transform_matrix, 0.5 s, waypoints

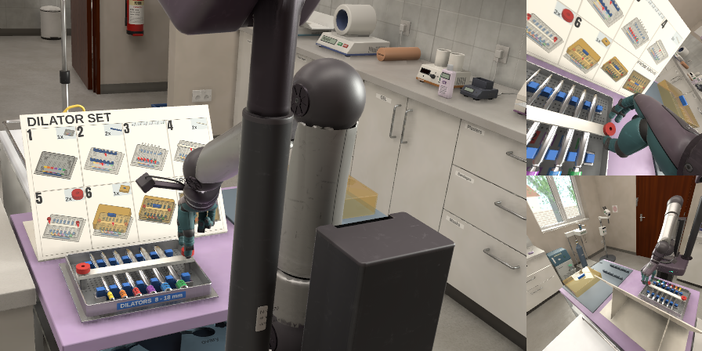R 452 10 66, 0 0 -100, 95 -32 0, 34, tips 15 22 124, 24 71 125, 6 72 125, -10 40 66, -21 39 59. Base. Camera -612 480 679, 80 -47 -36, -48 -87 8
matrix: 0.322 0.947 -0.005 0.452 0.947 -0.322 -0.002 0.010 -0.003 -0.004 -1.000 0.066; gripper: 0.034; thumb: 0.015 0.022 0.124; index: 0.024 0.071 0.125; middle: 0.006 0.072 0.125; ring: -0.010 0.040 0.066; little: -0.021 0.039 0.059
base: 0.000 0.000 0.000

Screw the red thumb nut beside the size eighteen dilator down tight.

matrix: -0.283 0.959 -0.003 0.453 0.959 0.283 -0.005 0.012 -0.004 -0.005 -1.000 0.066; index: 0.024 0.072 0.126; little: -0.021 0.039 0.060
